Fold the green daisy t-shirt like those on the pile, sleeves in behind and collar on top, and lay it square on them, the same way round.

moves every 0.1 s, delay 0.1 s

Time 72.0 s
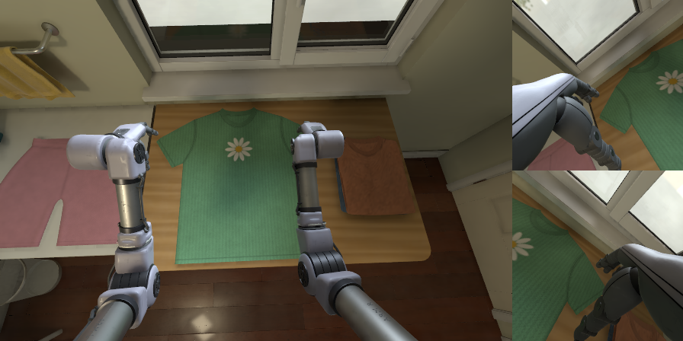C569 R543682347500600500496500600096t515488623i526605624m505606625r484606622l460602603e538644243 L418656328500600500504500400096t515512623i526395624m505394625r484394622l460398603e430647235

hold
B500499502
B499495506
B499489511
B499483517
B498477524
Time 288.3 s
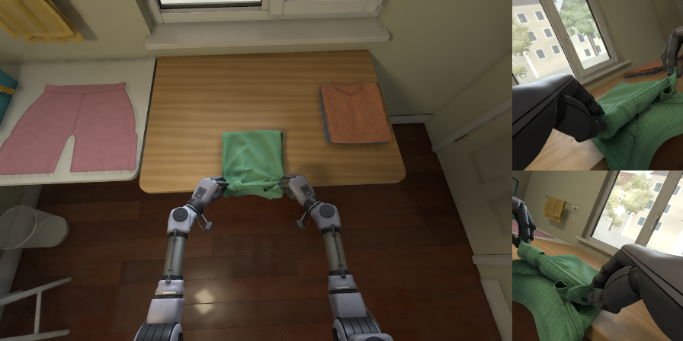C569 R525711318453579540470443576000t515537624i521552626m505552627r489548622l472549609e557654208 L469711317544579543475557421000t515462624i521445627m505447626r489453622l472451609e445654204

R499499516 L499500516 B484500500
R499500515 L500500514 B485499500
R500500513 L500500513 B486500500
R499499514 L499500514 B487500500
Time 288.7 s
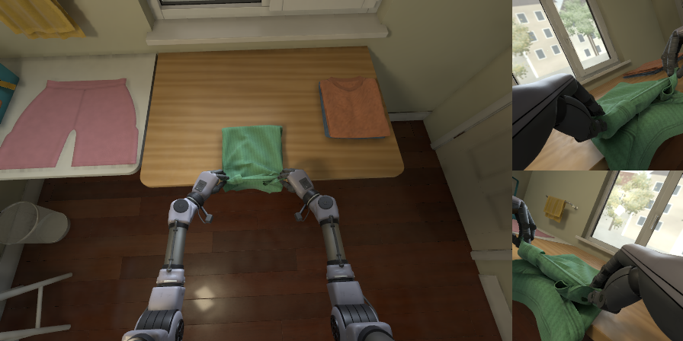C569 R524711325453579540470443576000t515537624i521552626m505552627r489548622l472549609e557654214 L469711323544579543475557421000t515462624i521445627m505447626r489453622l472451609e445654211

R499500513 L498499514 B487500499
R499500512 L499500511 B488499499
R500500510 L500500510 B489500500
R500500510 L500500510 B489500500
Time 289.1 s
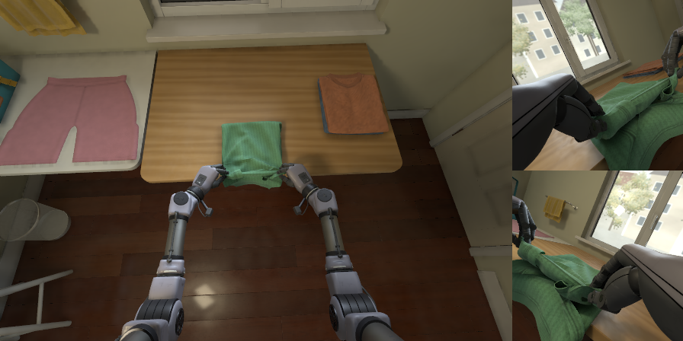C569 R524711330453579540470443576000t515537624i521552626m505552627r489548622l472549609e556653220 L468711328544579543475557421000t515462624i521445627m505447626r489453622l472451609e444653216

R499500509 L498499510 B490500500
R500500508 L499500508 B491499500
R500500508 L500500507 B492500500
R500500507 L500500507 B493500500
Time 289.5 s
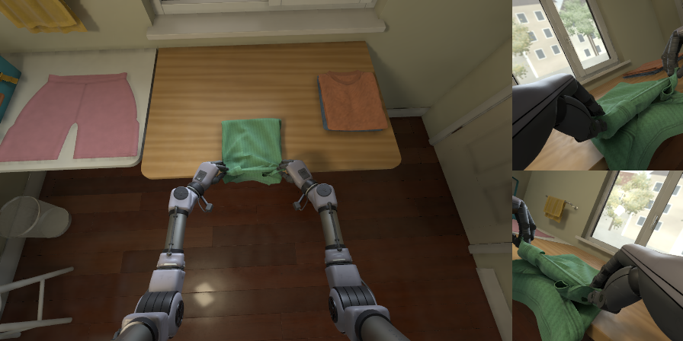C569 R524711333453579540470443576000t515537624i521552626m505552627r489548622l472549609e556653223 L468711331544579543475557421000t515462624i521445627m505447626r489453622l472451609e444652220

R499500505 L499500506 B495500500
R500500504 L500500505 B496500500
R500499504 L500499504 B496500500
R499500503 L500500502
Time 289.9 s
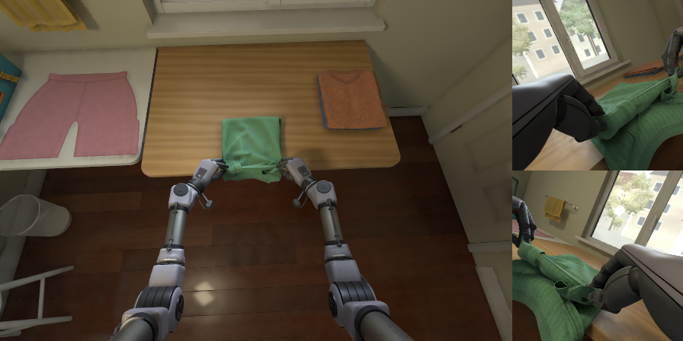C569 R524711336453579540470443576000t515537624i521552626m505552627r489548622l472549609e556652226 L468711334544579543475557421000t515462624i521445627m505447626r489453622l472451609e444652223

B498500500
L500500501
hold
hold
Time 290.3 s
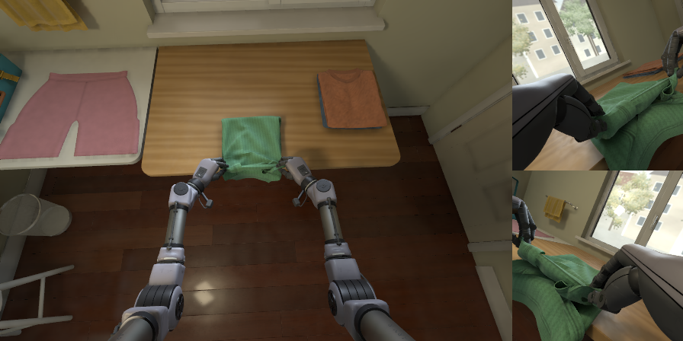C569 R523711336453579540470443576000t515537624i521552626m505552627r489548622l472549609e556652227 L468711335544579543475557421000t515462624i521445627m505447626r489453622l472451609e444652223

hold
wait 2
L500499500
R500499500e499504498 Le501504498
Re498508496 Le502508496
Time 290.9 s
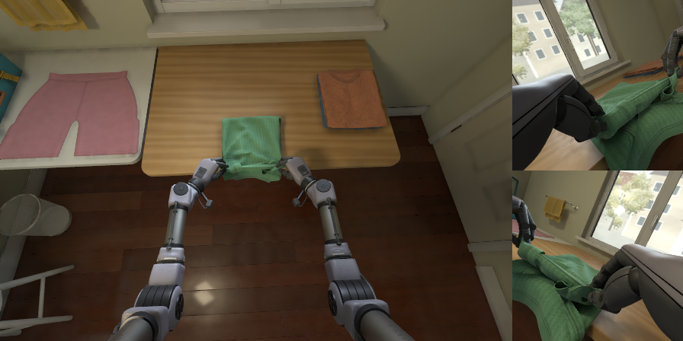C569 R523711336453579540470443576000t515537624i521552626m505552627r489548622l472549609e556652227 L468711335544579543475557421000t515462624i521445627m505447626r489453622l472451609e444652223

Re498512494 Le503512495
Re497514494 Le503514494
Re497515493 Le503515494
Re497517493 Le504517494
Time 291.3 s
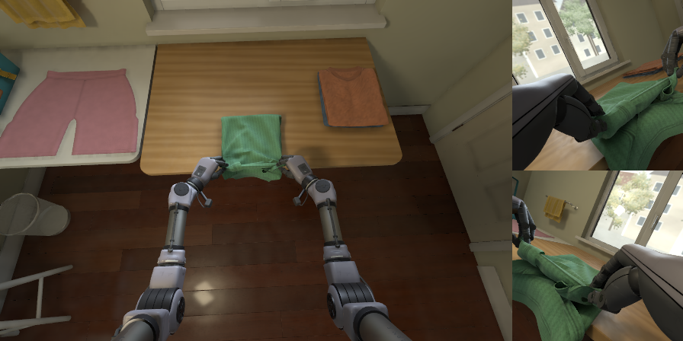C569 R523707336453579540470443576000t515537624i521552626m505552627r489548622l472549609e555652225 L468707335544579543475557421000t515462624i521445627m505447626r489453622l472451609e445652221

Re496519493 Le504519493
Re496521493 Le504521493
R500499500e496521494 L500499500e504522494
Re496522494 Le504522495
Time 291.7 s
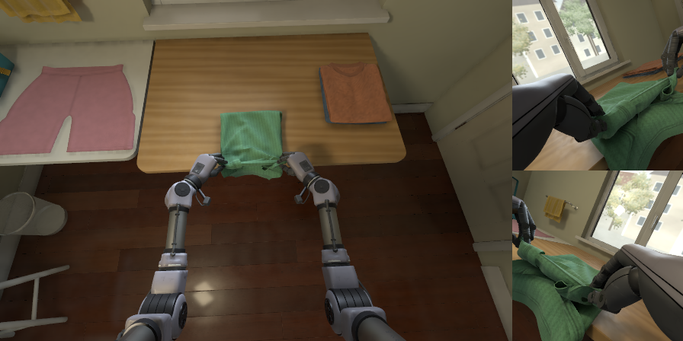C569 R524699336453579540470443576000t515537624i521552626m505552627r489548622l472549609e554653222 L468699335544579543475557421000t515462624i521445627m505447626r489453622l472451609e446653219

Re496522495 Le504522495
Re496521496 Le504522496
Re496522497 Le504522497
Re496522497 Le504522498
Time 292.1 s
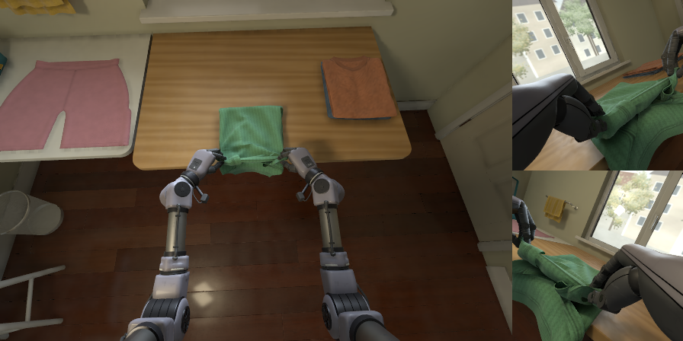C569 R523692336453579540470443576000t515537624i521552626m505552627r489548622l472549609e552654220 L468692335544579543475557421000t515462624i521445627m505447626r489453622l472451609e448654217

Re496522498 Le504522498
Re496522499 Le504522499
Re496521499 Le503521500
Re497520500 Le503520500
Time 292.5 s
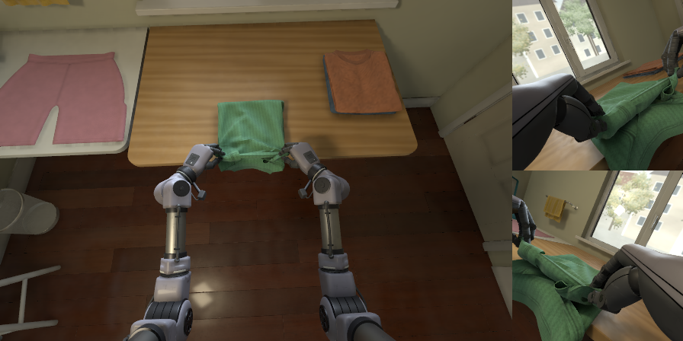C569 R523681336453579540470443576000t515537624i521552626m505552627r489548622l472549609e550653219 L468681335544579543475557421000t515462624i521445627m505447626r489453622l472451609e450653216

Re497517500 Le503517500
Re498514501 L500501500e502514501
R500501501e499511501 Le502511501
Re499509501 Le501509501
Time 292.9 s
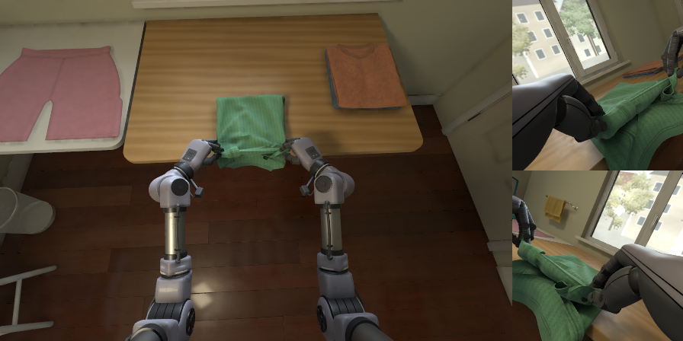C569 R524674336453579540470443576000t515537624i521552626m505552627r489548622l472549609e549653219 L468674335544579543475557421000t515462624i521445627m505447626r489453622l472451609e451653216

R500501500
Re500504500 Le501504500
hold
hold
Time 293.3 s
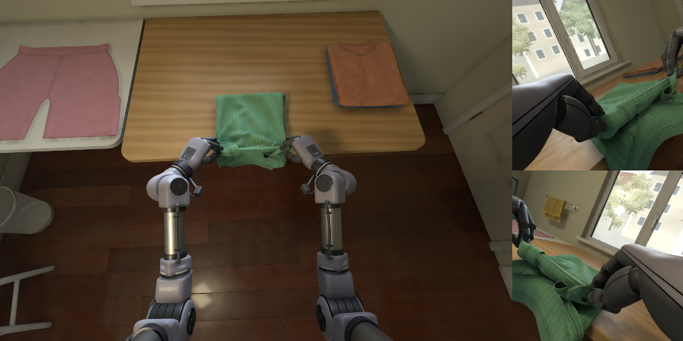C569 R523671336453579540470443576000t515537624i521552626m505552627r489548622l472549609e549653219 L468671335544579543475557421000t515462624i521445627m505447626r489453622l472451609e452653216

hold
hold
hold
R500502499502500500500 L500502499502500500500
R500504497505500500500 L500505497505500501500
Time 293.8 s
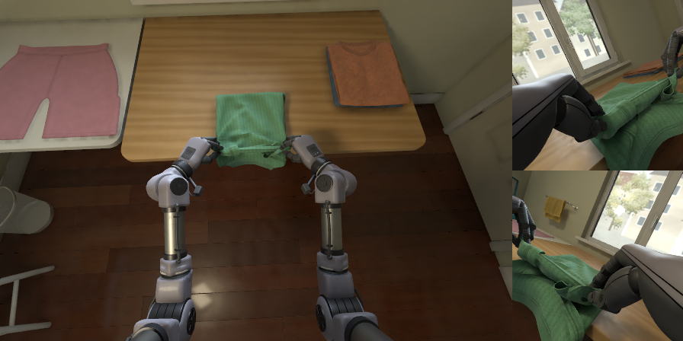C569 R523671336453579540470443576000t515537624i521552626m505552627r489548622l472549609e549653219 L468671335544579543475557422000t515462624i521445627m505447626r489453622l472451609e452653216

R500507495508500499500 L500508495508500501500
R499509494509500499500 L499509494510499501500
R499509494510500500500 L499509494511499501500
R500509495511500500500 L500509494511499501500
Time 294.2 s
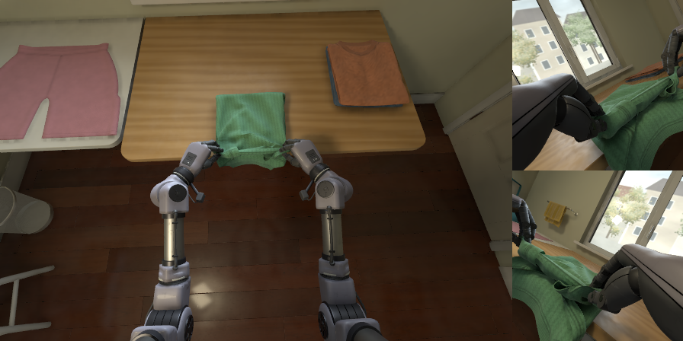C569 R523674335454574549469435569000t515537624i521552626m505552627r489548622l472549609e550653216 L468673333542574553475565429000t516461624i521445627m505447626r489453622l472451609e450653212

R500509495511500500500 L501508494511499500500
R500508494511500501500 L500508494511499500500
R500508494511501501500 L500508494511499500500
R500508494510502501500 L500509494511499500500
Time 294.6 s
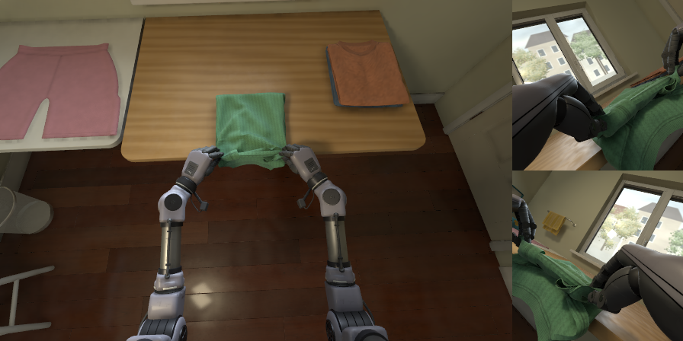C569 R523676333453565560470424558000t515537624i521552626m505552627r489548622l472549609e554654211 L468676331541565564475576440000t516461624i521445627m505447626r489453622l472451609e447654207

R500508494510502502500 L500508494511498499500
R500507494510502502500 L500507494510498499500
R501506494509502502500 L501506494508499499500
R501504496507501501500 L500504496506499499500
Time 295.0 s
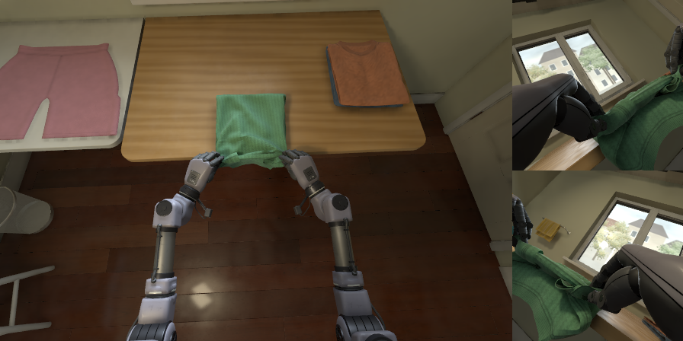C569 R523679331454554570473416547000t515537624i521552626m505553627r489548622l472549609e559654209 L468679329539554574477584451000t516461624i521445627m505447626r489453622l472451609e442654204

R500502498 L500502498504499499500
R500500500501500501500 L500500500
hold
hold
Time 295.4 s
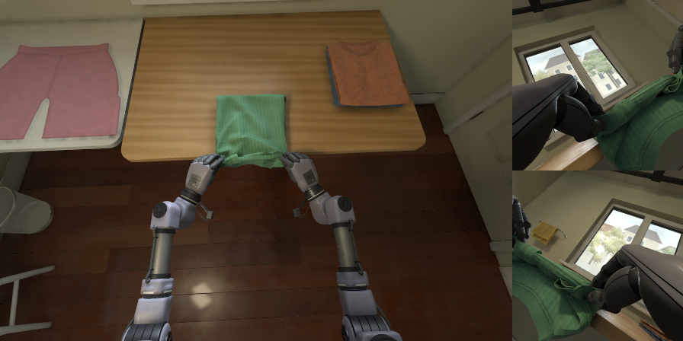C569 R523680330454551573475414544000t515537624i521552626m505553627r489548622l472549609e562654209 L468680329539550577479586454000t516461624i521445627m505447627r489453622l472451609e439654204

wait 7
Rt504532485i499482492m500488493r500501500l500501501 Lt503470485i498522490m500511494r500499500l500499501
Rt502519493i499492496m500495496r500505500l499505501 Lt501483494i499511495m500505497r500495500l499495501
Rt500504499i500502499m500502498r499507500l499507500 Lt500498499i500501498m500498498r499489501l499493500
Rt500499500i501506500m500504498r499507500l499506500 Lt500503501i500498499m500497499l499494500
Ri500505499m500504498r499506500l499504500 Lt500504501i500499499m500497499r499494500l499496500
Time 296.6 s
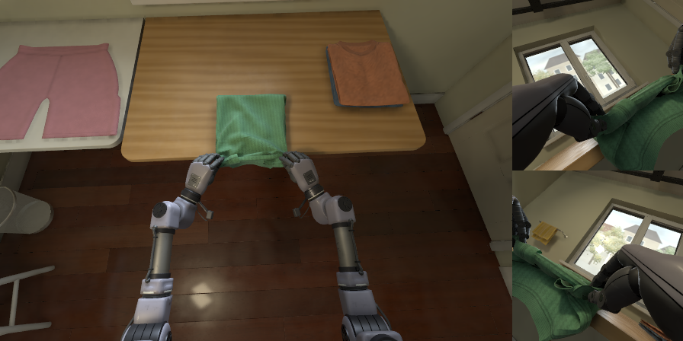C569 R523680330454550573475414544001t515538624i521554626m505555627r489552622l471553610e562654209 L468680329539550577479586454001t515461624i521444627m505445626r489448622l471447610e439654204

Rl499504500 Li500499498r500498499l499496500
Ri500501500m500501500
Rt500498500m500501500r500502500l499503500 Lt500499500i500500499m500501500
Rt500497500i500502500m500502500r500503500l499504500 Lt500502500i500497501m500497500r500497500l499496500
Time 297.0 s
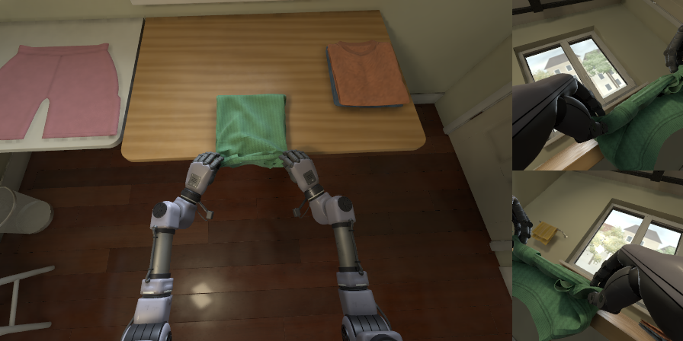C569 R523680330454550573475414544007t515536624i521558625m505558625r488558622l470558609e562654209 L468680329539550577479586454007t515465625i521442624m505442625r488442622l470442609e439654204

Ri500502500m500502500 Li500498501
hold
Lt500500499i500501500m500501500r500501500l500501500
Rt500497500i500503500m500503500r500503500l499502500 Lt500502499i500498500m500498500r500498500l500498500
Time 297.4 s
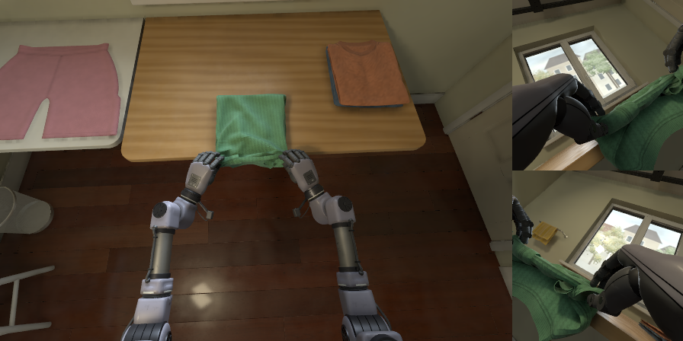C569 R523680330454550573475414544012t515533624i522560625m505560625r488561622l469562609e562654209 L468680329539550577479586454011t515466625i522440625m505440625r488440622l469438609e439654204

Lt500503500i500497500m500497500r500497500l499497500
Lt500503500
Lt500501500i500499500m500499500r500499500l500499500
R500500499t500497500i500503500m500503500r500503500l499503500 L500500499t500503500i500497500m500497500r500497500l499498500
R500500498t500499500i500501500m500501500r500501500l500501500 L500500498t500501500i500499500m500499500r500499500l500500499
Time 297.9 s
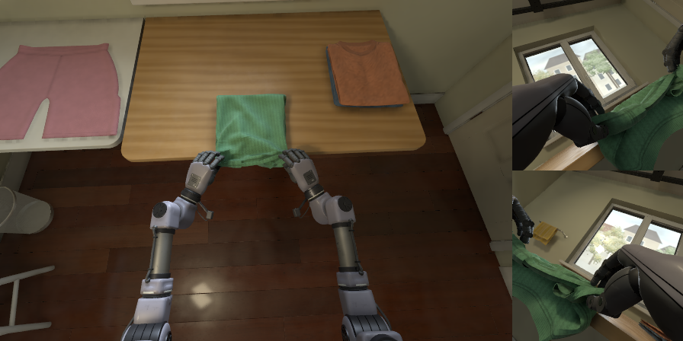C569 R523680330454550573475414544017t515531624i522563625m505563625r488563622l468564609e562654209 L468680329539550577479586454017t515469624i522437625m505437625r488437622l468436609e439654204

R500501496501501501500t500496500i500503500m500503500r500503500l499504500 L500501496501499499500t500503500i500497500m500497500r500496500l499497500
R500501495501502501500t500499500m500501500r500501500l500501500 L500501495r500498500l500498500
R500502494501502501500t500496500i500504500m500504500r500504500l499504500 L500501494501499499500t500504500i500496500m500497500r500497500l499496501
R499501494502501502500l500502500 L501501494502499498500r500498500
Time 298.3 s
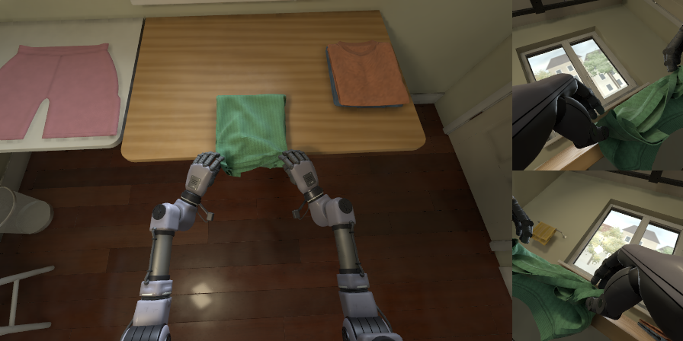C569 R523680329455550574476413543022t515528624i522565625m505565625r488566622l468567609e563654207 L468680327539550578480587455021t515471624i522435625m505435625r488434622l468434609e438654203

R500502494502501502500t500496500i500503500m500503500r500503500l499503500 L501502494502498498500t500503500i500497500m500497500r500497500l499497500
R500502494502502502500t500498500m500502500r500502500l500501500 L501502494502498498500l500499500
R500503494502502501500t500497500i500503500m500503500r500503500l499503500 L500502494502499499500t500503500i500497500m500497500r500497500l499497500
R500502495502501501500l500502500 L500502495502499499500l500499500
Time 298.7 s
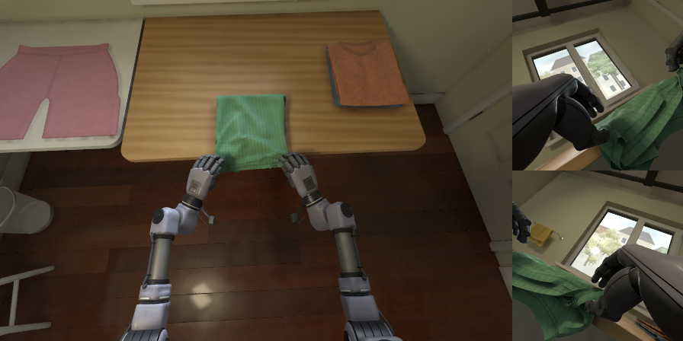C569 R523681327455546577480411542030t515524624i522569625m505569625r487570622l467570609e564653205 L468681325538546580483588457028t515475624i522431625m505431625r487431622l467430609e438653201

R500502496502501502500t500497500i500503500m500503500r500503500l499504500 L500502495502499498500t500503500i500497500m500497500r500497500l499497500
R501502495502501502500l500501500 L501503495503499498500l500499500
R500504495503501502500t500496500i500503500m500503500r500503500l499503500 L500503495503499498500t500503500i500497500m500497500r500497500l499497500
R500504495503501501500t500498500l500501500 L499503495503499499500t500502500i500498500l500499500
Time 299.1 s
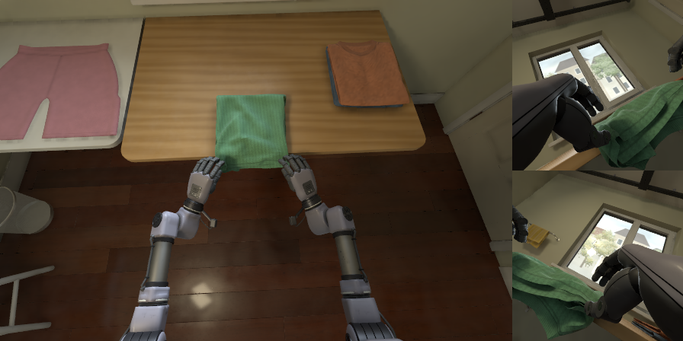C569 R523681325456543579483410540036t515522624i523572625m505573625r487573622l466573609e564653204 L468681323537543582485590459034t515478624i523428625m505428625r487428622l467428610e437653200

R500504496503501501500t500497500i500503500m500503500r500503500l499504500 L499504496503499499500t500503500i500497500m500497500r500497500l499497500
R501504495503501502500t500499500l500502500 L500505495503499499500t500501500i500499500l500499500
R501505495503501502500t500496500i500503500m500503500r500503500l499504500 L500505495503499498500t500504500i500497500m500497500r500497500l499496500
R501506496504501502500t500499500 L500506496504499498500t500501500i500499500r500499500l500498500
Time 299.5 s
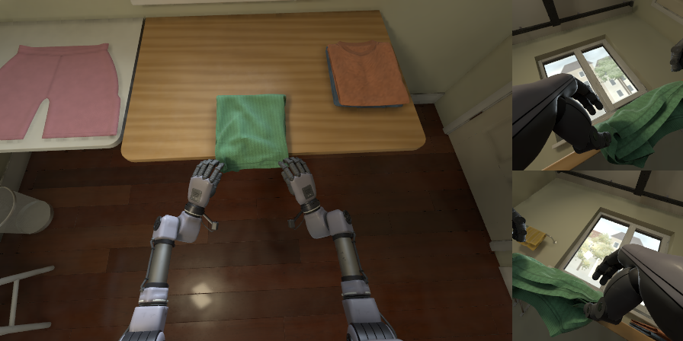C569 R524683323456538581485408536042t515519624i523576625m505576625r487576622l466576609e565653204 L468683321537539585488592463040t515480624i523425625m505425625r487425622l466425610e436653200

R500506497504501502500t500496500i500503500m500503500r500503500l499503500 L499506497504498499500t500504500i500497500m500498500r500498500l499497500
R500505498503501502500t500499500i500501500r500501500 L500505498504499499500t500501500i500499500
R500506499503501501500t500496500i500503500m500503500r500503500l499502500 L500506499503499498500t500504500i500497500m500497500r500497500l499497500
R500506499503501501500t500499500i500501500m500501500r500501500l500502500 L500506500503499498500t500501500i500499500m500498500r500498500
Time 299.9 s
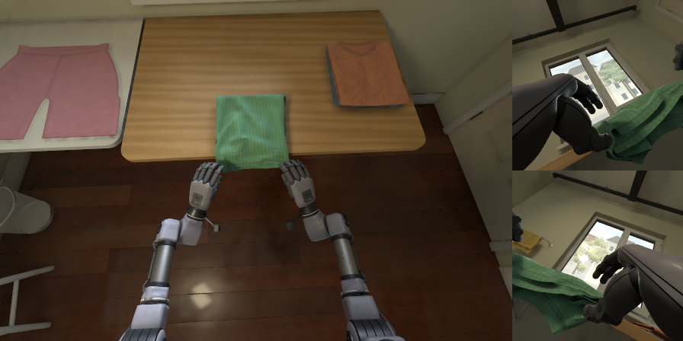C569 R524685321457533584488406531048t515516624i523578625m505579625r486579622l465579609e565653206 L468685319536533587490594468045t515483624i523423625m505423625r487423622l465422610e437653201

R499505500503501502500t500496500i500503500m500503500r500503500l499503500 L501506500503499499500t500503500i500497500m500497500r500497500l499497500
R499505500503501502500t501499500i500501500m500501500r500501500l499503500 L501505500503500499500t501500500i500499500m500499500r500499500
R499505500504500501500t501496500i500503500m500503500r500503500 L501505500503500499500t501504500i500497500m500498500r500497500l500498500
R499506501503500501500t500499500i500501500m500501500r500501500 L501505501503500498500t500501500i500499500r500499500l499498500
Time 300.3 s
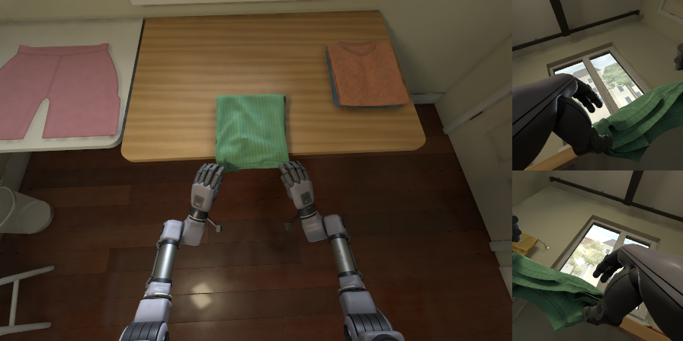C569 R524687321457529586491404528052t514513624i524580625m505581625r486581622l465582609e564654209 L468687319535529589492596472049t514485624i523421625m505420625r486420622l465419610e437653205

R498506501503500502500t500497500i500503500m500503500r500503500l500501500 L502506502504499499500t500504500i500497500m500497500r500497500
R497506502503500502500t500499500i500501500m500501500r500501500l499503500 L503506502504500499500t500501500i500499500m500499500r500499500l500498500
R497506502503500501500t500497500i500503500m500503500r500503500l500502500 L502506502503500499500t500503500i500497500m500497500r500497500
R498504502502500501500t500494500i501506500m500506500r499506500 L501504502t500506500i501494500m500495500r499494500l499495500
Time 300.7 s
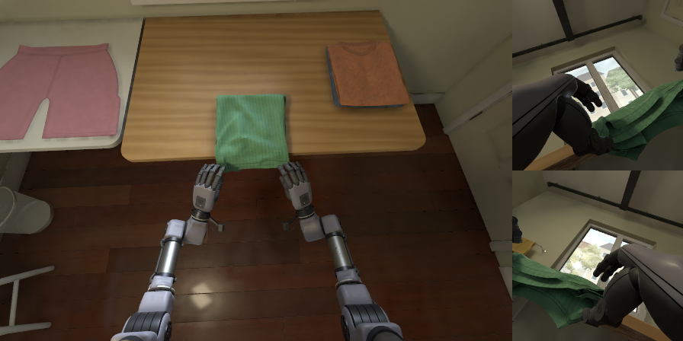C569 R523689321457524587493403523057t515511624i524583625m505583625r486583622l464584609e563653214 L469689320535524591494597477054t515488624i524419625m505418625r486418622l464417610e438653210

Rt500491500i501509500m500509500r499509500l499506499 L501503501501500499500t500509500i501491500m500491500r499491500l499493499
Rt500489500i501511500m500510500r499511500l498509497 Lt500511500i501489500m500490500r499490500l498492498
Rt500488500i501511500m500511500r499511500l498510496 Lt500512500i501489500m500489500r499489500l498492497
Rt500488499i501509500m500511500r499511500l498509496 Lt500512500i501489500m500489500r499490500l498492496
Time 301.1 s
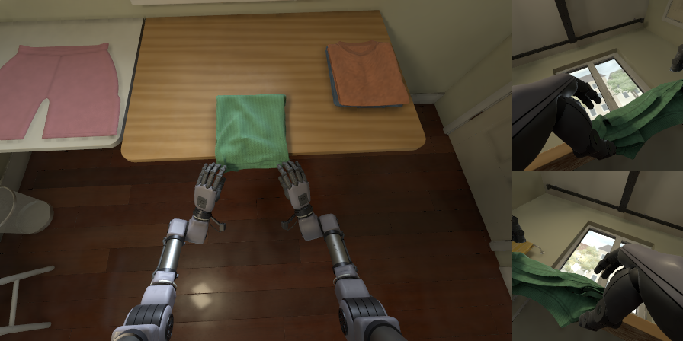C569 R523690322457521588494402520075t515502624i525592625m505592625r485592622l463591608e562653217 L469690320536521591496598480072t515496624i524409626m505409626r485409622l463409608e439653213

Rt500490499i501510499m500511500r499510500 Lt500511499i501491500m500489500r499491500l498492496
L500500500t500508499i501493499m500491500r499492500l499493497
Rt500497499l499503499
hold
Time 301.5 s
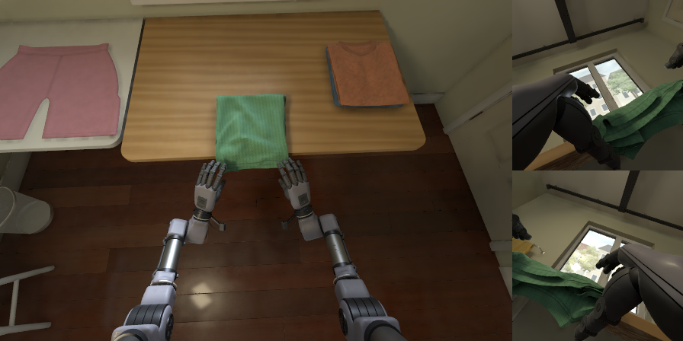C569 R523690322457521588494402521096t515489623i526605625m505605625r484605622l461600604e562653217 L469690320536521591496598479096t515511623i526396625m505396626r484397622l461401605e439653213

R500501500
R499502502 L500501502
R498502504 L500502504
R498502506 L500502506
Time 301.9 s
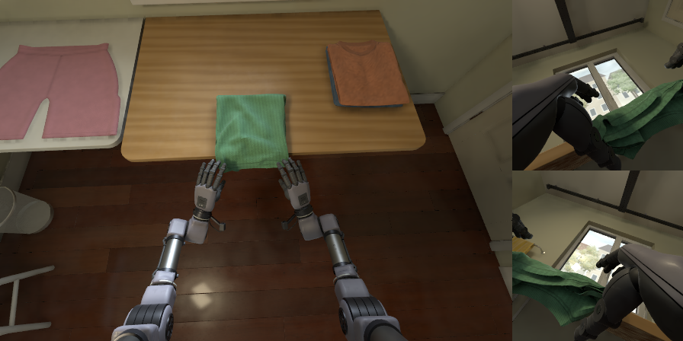C569 R522691322457521588494402521096t515488623i526606624m505606625r484606622l461601604e562653218 L469691320536521591496598479096t515512623i526395624m505394626r484394622l460398603e439653213

R499502506 L500501506
R499501505 L500502505
R499502505 L500501505499499500500
R498501506 L500501506
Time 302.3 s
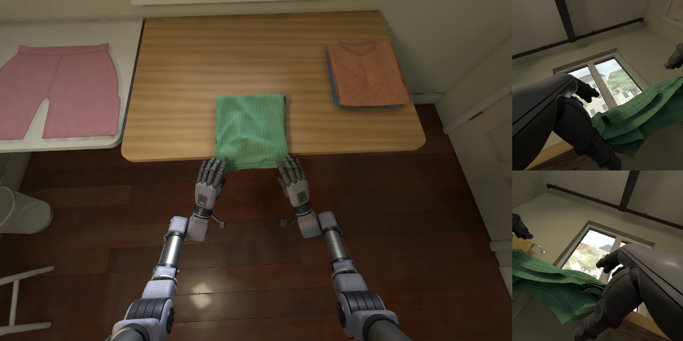C569 R522692324457521588494402521096t515488623i526606624m505606625r484606622l461601604e561653221 L469691323536521591496598480096t515512623i526395624m505394626r484394622l460398603e439653217

R499500506 L500500506
R499500506 L500500506
R500501506 L500500506
R500500506 L500500506
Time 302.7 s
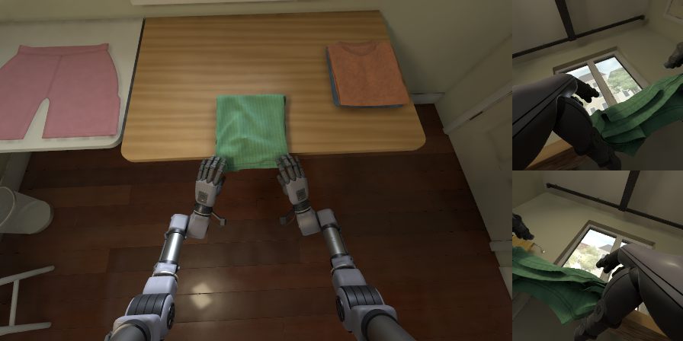C569 R521692327457521588494402521096t515488623i526606624m505606625r484606622l461601604e561652224 L469692325535521591496598479096t515512623i526395624m505394626r484394622l460398603e439652219

R500500506 L500500506
R499501506 L500501506
R499500506 L500500506
R499499506 L500499506
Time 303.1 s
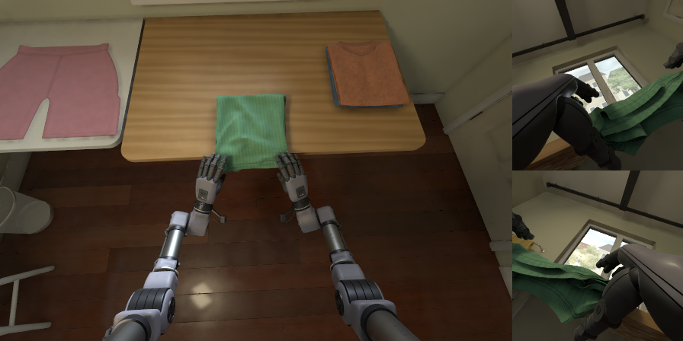C569 R521692329457521588494402521096t515488623i526606624m505606625r484606622l461601604e560652227 L469692327535521591496598479096t515512623i526395624m505394626r484394622l460398603e439652222

R500500506 L500500506
R500500505 L500501505
R500500506 L500500506
R499500506 L500500506
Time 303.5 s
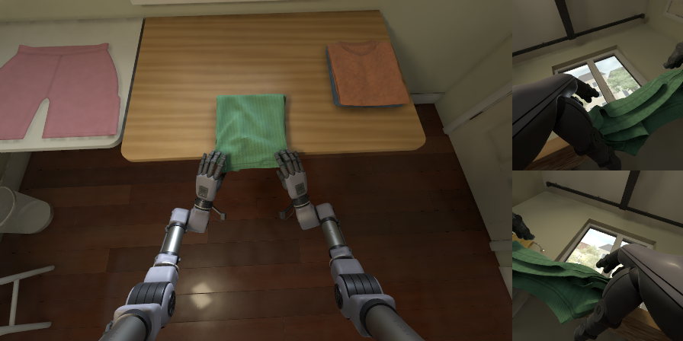C569 R521692332457521588494402521096t515488623i526606624m505606625r484606622l461601604e560651230 L469692330535521591496598479096t515512623i526395624m505394626r484394622l460398603e439651225

R499500506 L500500506
R499500506 L500500506
R500501506 L500500506
R500500506 L500500505
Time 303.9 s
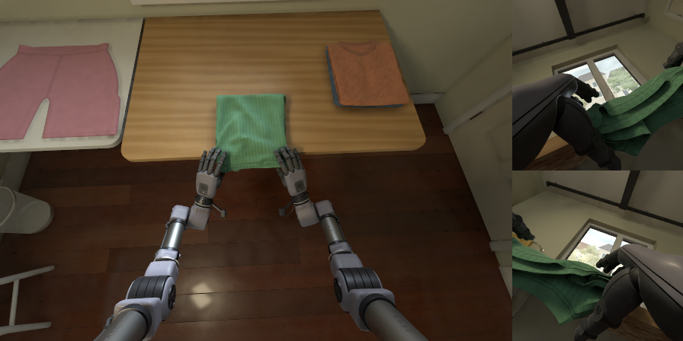C569 R521692334457521588494402521096t515488623i526606624m505606625r484606622l461601604e560650234 L469692333535521591496598479096t515512623i526395624m505394626r484394622l460398603e439650229

R500500506 L500500505
R500500506 L500500505
R500500506 L500500506
R500500505 L500500505
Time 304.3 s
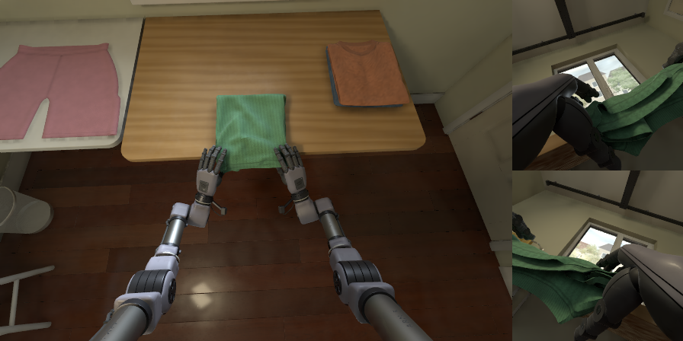C569 R520692336457521588494402521096t515488623i526606624m505606625r484606622l461601604e560649238 L469692334535521591496598479096t515512623i526395624m505394626r484394622l460398603e439649232

hold
hold
hold
hold
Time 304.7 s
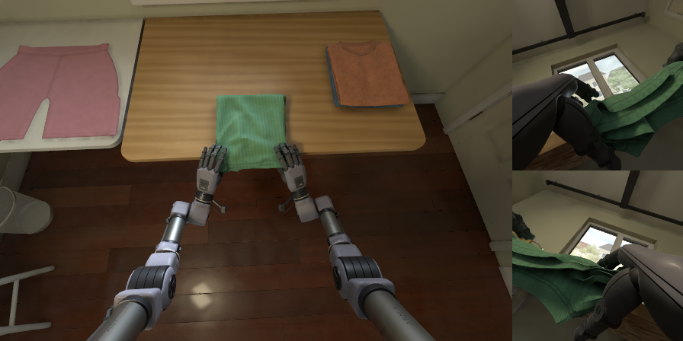C569 R520692338457521588494402521096t515488623i526606624m505606625r484606622l461601604e560648240 L469692336535521591496598479096t515512623i526395624m505394626r484394622l460398603e439648234

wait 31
R499499500t500502501i500497501m500497500r500498500l500499500 L500499500t500497501i500502501m500503500r500502500l500502501
Rt500505502i500498501m500498500r500499500l500498501 Lt500495502m500502500r500501500l500501501
R500498499i500496501m500495500r500496500 L500499499i500504501m500505500r500504500l501503502
R500498500t500508502m500499500r501494500l500499501 L500498499t500495501i500505501m500504500r500504500
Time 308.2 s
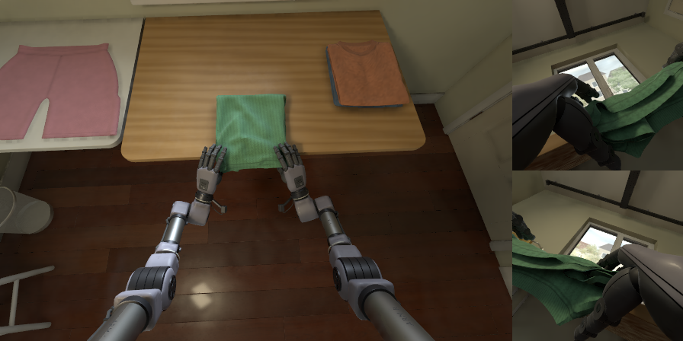C569 R520692338457521588494402521096t515489623i526604625m505604625r484604622l461598605e559648239 L469691336535521591496598479096t515510624i526396625m505395626r484395622l461399604e439649233

R500498500t500518503i500493502m500497501 L501498499t500496500i500505500m500504500l501503502
Rt500501500i500502499m500498500r500500499l500498501 L501498500t500496500i500504500m500504500r500504500l501504502
R499498499t500500499i500502499m500495500r500499500 L501498500t500496500i500503500m500504500r500504500
Ri500501498r500496500l500498501 L500498499t500496500i500504500m500504500r500504500
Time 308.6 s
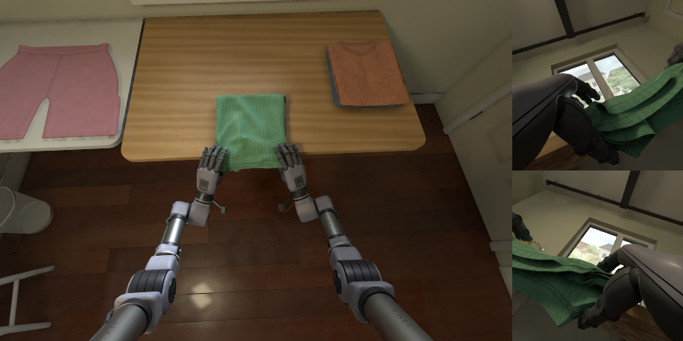C569 R520691338457521588494402521083t515502626i525596627m505602626r485599622l461597606e560649238 L469691336535521591496598479089t515505625i525402626m505400626r484399622l461402605e439649232

R500499499t500500499i500497498m500495500l501497501 L500499499t500496500i500504500m500504500r500504500l501504502
R500498500t500502499i500496498m500495500r500495500l501496502 L500499499t500496500i500504500m500504500r500504500
R500498500t500503500i500499499m500495500r500496500 L501498500t500496500i500504500m500504500r500504500l501504502
R500498499t500504500i500497500m500495500r500496500l501497501 L501498499t500496500i500504500m500505500r500504500l501503501
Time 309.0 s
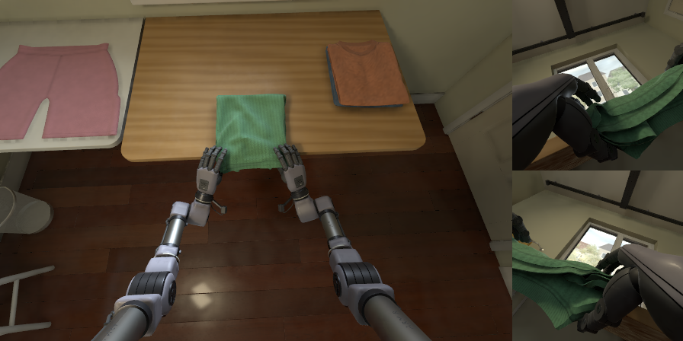C569 R520690338457521588494402521081t515499625i525593625m505595625r485595622l462593608e560649236 L469690335535521591496598479078t515499625i525407626m505405626r485405622l462407608e439650230

Rt500505500i499494500m500495500r500495500l501495501 L500498499t500496500i500504500m500505500r500504500l501504501
R499499499m500495500r500495500l501495501 L500498500t500496500i500504500m500505500r500504500l501504501
R499499500t500504500i499495500m500495500r500495500l501496501 L500498500t500496500i500504500m500505500r500504500l501503500
R500498500t500504500i499495500m500495500r500495500l501496500 Lt500496500i500504500m500505500r500504500l500501499
